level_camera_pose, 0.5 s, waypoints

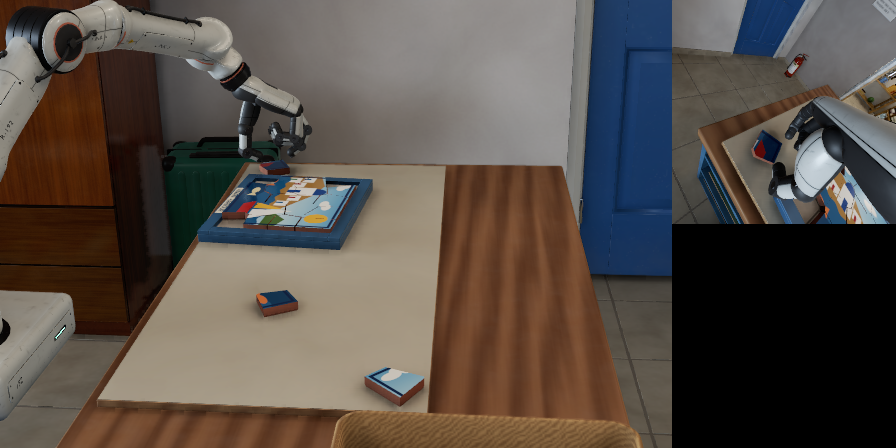R -146 647 2011, 0 100 -2, 93 1 36, 32, tips 22 30 159, 22 103 160, 9 62 105, -14 57 94, -30 55 84. Base. Camera 697, -1 37 93, 100 3 0
R463662753500600498593501536032t500500500i500500500m500500500r500500500l500500500 B500500500

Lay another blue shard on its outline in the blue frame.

R464664758500600500592500540032r500501499l500501500
